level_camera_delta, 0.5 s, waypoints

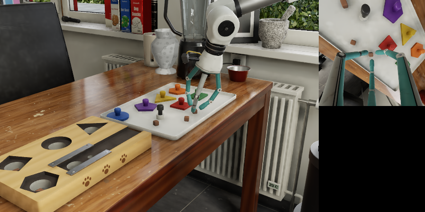R 117 399 1056, -22 95 24, 33 -16 93, 27, tips 0 -20 200, 17 10 200, -18 11 199. Base. Camera 430, 0 35 94, 100 0 0

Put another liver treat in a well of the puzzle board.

R500514499500500500487t500505500i496497500m508495500 B500501500
